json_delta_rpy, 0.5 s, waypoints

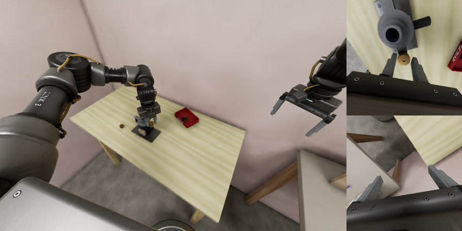R 558 -282 331, 0 0 -100, 64 77 0, 110. L 566 293 123, 0 0 -100, 73 -69 0, 35. Base. Camera 128 24 678, 68 21 -71, 30 -95 0

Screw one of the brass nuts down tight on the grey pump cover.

{"right": {"position": {"x": 0.0, "y": 0.4, "z": -0.2}}, "left": {"position": {"x": -0.1, "y": 1.1, "z": 0.4}, "rotation": {"roll": 0.0, "pitch": 0.1, "yaw": 72.1}}, "base": {"forward": 0.1, "left": 0.0, "turn_left": 0.0}}
